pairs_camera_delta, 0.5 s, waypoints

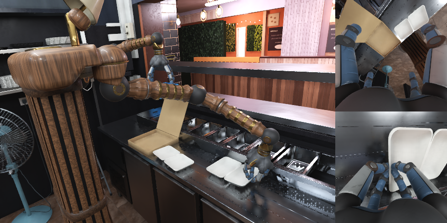R 460 360 1141, -8 86 51, 11 -50 86, 5, tips 0 -13 178, 12 1 179, 1 11 179, -11 -1 179. L -45 -213 1474, 9 94 32, 65 19 -74, 195, tips 0 110 179, 110 0 179, 0 -110 179, -110 0 179. Camera 791, -9 -94 -32

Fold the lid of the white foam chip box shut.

R: position x=-13 y=-47 z=-4 rotation rx=-16.0 ry=+5.4 rz=-11.3 grip=-5 thumb thumb_x=+0 thumb_y=+8 thumb_z=-5 index index_x=-15 index_y=-1 index_z=-9 middle middle_x=-1 middle_y=-15 middle_z=-9 ring ring_x=+15 ring_y=+3 ring_z=-9 | L: position x=-1 y=+0 z=+2 rotation rx=+0.0 ry=+0.0 rz=-0.1
